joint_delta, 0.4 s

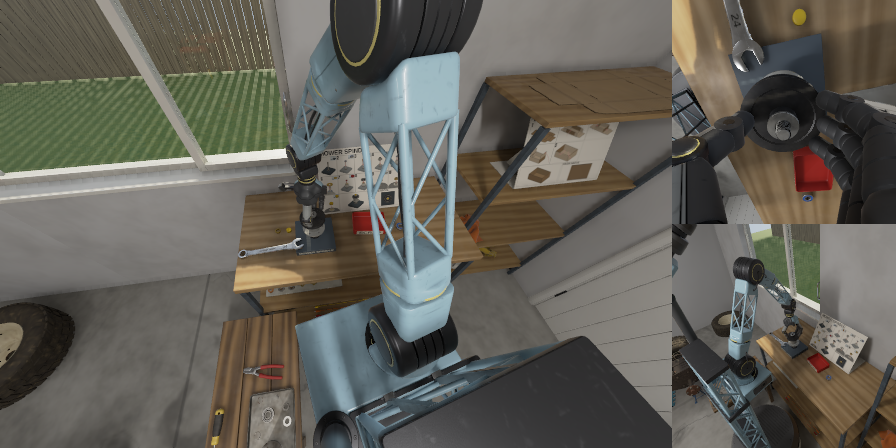R joints -2 21 8 124 -6 35 40, 576 83 172, 1 0 -100, 90 -44 1, 72, tips 0 -46 176, 30 43 178, 0 49 178, -30 43 178. Torso joints 531. Camera 10 179 854, 57 -20 -80, -33 -94 0

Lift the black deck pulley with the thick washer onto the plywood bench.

R500502501502501497499547t500472499i500525500m500522500r500525500
